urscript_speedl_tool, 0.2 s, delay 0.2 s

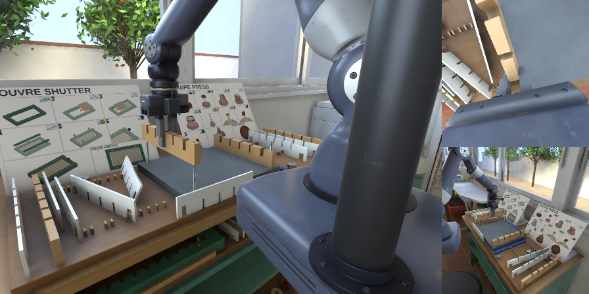R -137 176 619, 0 100 0, 76 0 65, 18. Base. Camera 317, 0 29 96, 100 -2 0

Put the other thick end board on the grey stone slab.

speedl(in_tool([0.004, 0.001, 0.134, 0.00, 0.00, 0.00]), a=5)
rq_move(255)
set_base([0.000, 0.000, 0.00])
